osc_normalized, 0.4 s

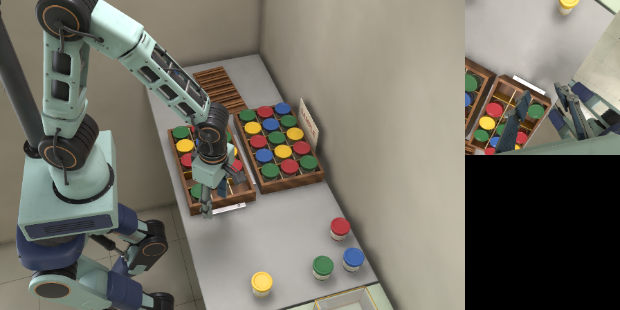R 343 -92 103, 0 2 -100, -63 -78 -1, 61. Base. Camera 255 -836 1130, 12 65 -75, 98 -18 0

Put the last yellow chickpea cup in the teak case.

[0.217, -0.549, -0.002, -0.002, -0.010, 0.001, 0.12, 0.000, 0.000, 0.000]
